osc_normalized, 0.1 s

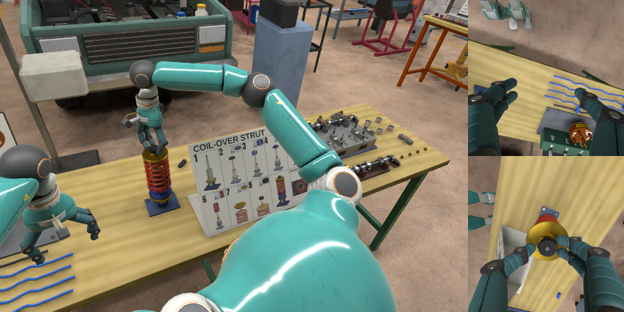R 571 -37 273, -1 1 -100, 100 6 -1, 33, tips 0 -25 146, 12 24 147, -12 25 147. L 419 291 263, 2 0 -100, 9 100 0, 92, tips 0 55 146, 12 -53 147, -12 -54 147. Base. Camera -79 326 850, 51 -57 -64, -71 -70 6

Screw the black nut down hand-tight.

[0.002, -0.003, -0.002, 0.001, -0.001, 0.318, 0.49, 0.000, 0.000, 0.000, 0.000, 0.000, 0.000, 0.000, 0.000, 0.000, 0.000, 0.000, 0.000, 0.000, 0.000, 0.000, -0.47, 0.000, 0.000, 0.000, 0.000, 0.000, 0.000, 0.000, 0.000, 0.000, 0.000, 0.000, 0.000]
